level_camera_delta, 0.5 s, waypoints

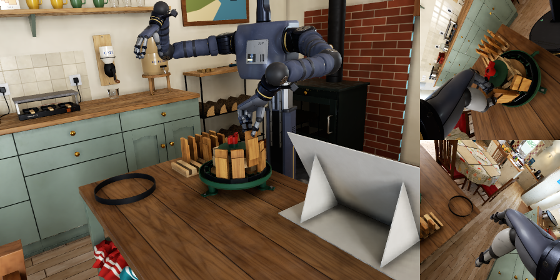R -272 66 1549, 0 100 0, -64 0 -77, 96, tips 15 -12 123, 21 106 124, 4 106 125, -13 107 122, -28 104 102. L 117 329 1088, -18 96 -21, 55 -8 -83, 7, tips 15 -35 124, 23 -58 126, 7 -57 125, -10 -42 56, -22 -42 50. Base. Camera 560, -2 30 95, 100 7 0

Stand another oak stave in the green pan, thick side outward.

R500500500t500500500 L500521501500500499493t501486495i498507497m499508497r500500501l501501501 B500500500
